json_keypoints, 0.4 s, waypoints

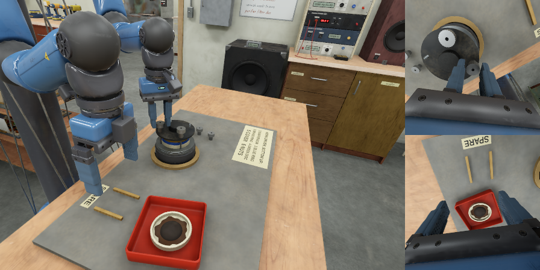R 451 -386 1005, 0 0 -100, 16 99 0, 94. L 457 -152 988, 0 0 -100, -83 -56 0, 30. Base. Camera 655 -673 1287, -12 84 -52, 98 18 7
{"right": {"points": [450.6, -385.8, 1124.7, 441.8, -441.9, 1004.6, 459.4, -329.3, 1004.8]}, "left": {"points": [456.7, -152.4, 1108.1, 436.4, -166.1, 988.1, 477.7, -138.3, 988.2]}, "base": [0.0, 0.0, 0.000]}

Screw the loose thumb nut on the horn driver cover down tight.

{"right": {"points": [450.3, -386.0, 1124.8, 441.7, -442.1, 1004.7, 459.3, -329.5, 1004.9]}, "left": {"points": [456.4, -152.7, 1107.2, 448.5, -158.3, 987.2, 464.9, -146.8, 987.2]}, "base": [-0.1, 0.0, 0.000]}
